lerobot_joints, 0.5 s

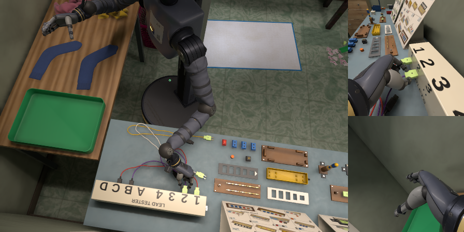R joints 14 40 -9 135 17 -38 105, 535 -172 432, 57 82 -5, 80 -53 28, 96, tips 15 -12 123, 21 106 124, 4 106 125, -13 107 122, -28 104 102. L joints -6 32 20 93 -19 -93 135, 351 666 57, 37 50 -79, 80 -60 -1, 6, tips 15 -34 124, 18 -65 127, 6 -45 63, -10 -43 56, -22 -41 51. Torso joints 734. Base. Camera 521 788 1383, -22 -33 -92, -86 52 2
{"right_j1.pos": 14.5, "right_j2.pos": 40.2, "right_j3.pos": -8.5, "right_j4.pos": 134.5, "right_j5.pos": 17.4, "right_j6.pos": -38.2, "right_j7.pos": 105.2, "right_grip.pos": 100, "right_thumb_x.pos": 14.9, "right_thumb_y.pos": -12.0, "right_thumb_z.pos": 123.1, "right_index_x.pos": 21.1, "right_index_y.pos": 105.6, "right_index_z.pos": 124.2, "right_middle_x.pos": 3.9, "right_middle_y.pos": 106.3, "right_middle_z.pos": 125.3, "right_ring_x.pos": -12.5, "right_ring_y.pos": 106.7, "right_ring_z.pos": 121.6, "right_little_x.pos": -28.1, "right_little_y.pos": 104.4, "right_little_z.pos": 102.2, "left_j1.pos": -5.7, "left_j2.pos": 31.9, "left_j3.pos": 19.9, "left_j4.pos": 92.8, "left_j5.pos": -19.4, "left_j6.pos": -93.4, "left_j7.pos": 135.4, "left_grip.pos": 6, "left_thumb_x.pos": 15.4, "left_thumb_y.pos": -34.3, "left_thumb_z.pos": 123.6, "left_index_x.pos": 18.2, "left_index_y.pos": -65.4, "left_index_z.pos": 126.8, "left_middle_x.pos": 6.5, "left_middle_y.pos": -45.0, "left_middle_z.pos": 62.7, "left_ring_x.pos": -9.9, "left_ring_y.pos": -43.1, "left_ring_z.pos": 55.7, "left_little_x.pos": -21.7, "left_little_y.pos": -41.4, "left_little_z.pos": 51.4, "t1.pos": 733.8, "forward.pos": 0.0, "left.pos": 0.0, "turn_left.pos": 0.0}

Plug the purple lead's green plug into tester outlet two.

{"right_j1.pos": 14.9, "right_j2.pos": 40.0, "right_j3.pos": -8.8, "right_j4.pos": 134.6, "right_j5.pos": 17.3, "right_j6.pos": -38.7, "right_j7.pos": 105.2, "right_grip.pos": 100, "right_thumb_x.pos": 14.9, "right_thumb_y.pos": -12.0, "right_thumb_z.pos": 123.1, "right_index_x.pos": 21.1, "right_index_y.pos": 105.6, "right_index_z.pos": 124.3, "right_middle_x.pos": 3.9, "right_middle_y.pos": 106.3, "right_middle_z.pos": 125.3, "right_ring_x.pos": -12.6, "right_ring_y.pos": 106.7, "right_ring_z.pos": 121.6, "right_little_x.pos": -28.2, "right_little_y.pos": 104.3, "right_little_z.pos": 102.2, "left_j1.pos": -10.4, "left_j2.pos": 33.5, "left_j3.pos": 23.7, "left_j4.pos": 105.5, "left_j5.pos": -16.4, "left_j6.pos": -99.9, "left_j7.pos": 130.4, "left_grip.pos": 23, "left_thumb_x.pos": 15.6, "left_thumb_y.pos": -22.1, "left_thumb_z.pos": 124.8, "left_index_x.pos": 15.9, "left_index_y.pos": -73.4, "left_index_z.pos": 125.0, "left_middle_x.pos": 6.5, "left_middle_y.pos": -44.6, "left_middle_z.pos": 69.7, "left_ring_x.pos": -9.9, "left_ring_y.pos": -40.5, "left_ring_z.pos": 63.5, "left_little_x.pos": -21.7, "left_little_y.pos": -39.4, "left_little_z.pos": 57.4, "t1.pos": 733.1, "forward.pos": 0.1, "left.pos": 0.0, "turn_left.pos": 0.0}
